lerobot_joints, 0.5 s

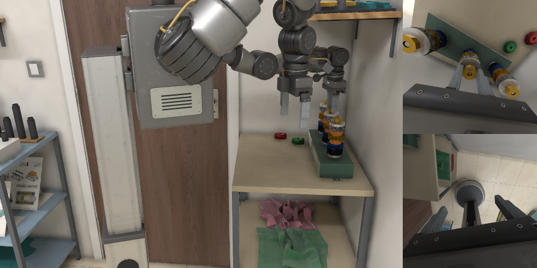R joints 134 0 -134 130 -32 12 -152, 376 -88 342, 0 0 -100, 0 -100 0, 110. L joints 63 4 3 33 -8 -97 -2, 730 309 220, 0 0 -100, 9 100 0, 31. Torso joints 928. Base. Camera -60 -998 670, 18 92 -35, 98 -20 -4
{"right_j1.pos": 134.1, "right_j2.pos": 0.4, "right_j3.pos": -133.6, "right_j4.pos": 130.1, "right_j5.pos": -32.4, "right_j6.pos": 12.4, "right_j7.pos": -151.8, "right_grip.pos": 100, "left_j1.pos": 63.3, "left_j2.pos": 4.3, "left_j3.pos": 2.9, "left_j4.pos": 33.5, "left_j5.pos": -8.1, "left_j6.pos": -97.1, "left_j7.pos": -2.4, "left_grip.pos": 28, "t1.pos": 927.7, "forward.pos": 0.0, "left.pos": 0.0, "turn_left.pos": 0.0}

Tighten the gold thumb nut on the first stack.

{"right_j1.pos": 133.9, "right_j2.pos": 0.5, "right_j3.pos": -133.8, "right_j4.pos": 129.9, "right_j5.pos": -32.4, "right_j6.pos": 12.5, "right_j7.pos": -152.1, "right_grip.pos": 100, "left_j1.pos": 70.2, "left_j2.pos": 7.4, "left_j3.pos": 1.8, "left_j4.pos": 18.3, "left_j5.pos": -32.1, "left_j6.pos": -88.5, "left_j7.pos": -47.1, "left_grip.pos": 18, "t1.pos": 927.7, "forward.pos": -0.1, "left.pos": 0.0, "turn_left.pos": 0.0}
